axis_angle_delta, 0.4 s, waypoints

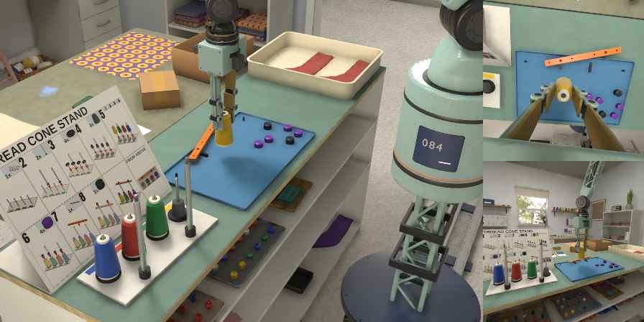R 360 -565 143, -2 -1 -100, -100 4 2, 45. Base. Camera 1592 202 931, -73 -42 -54, -50 87 1

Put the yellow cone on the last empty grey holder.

position: 14.0 2.2 5.6; rotation: 0.31 -0.95 0.08 0.8; gripper: 4.0
base: 0.0 0.0 0.0
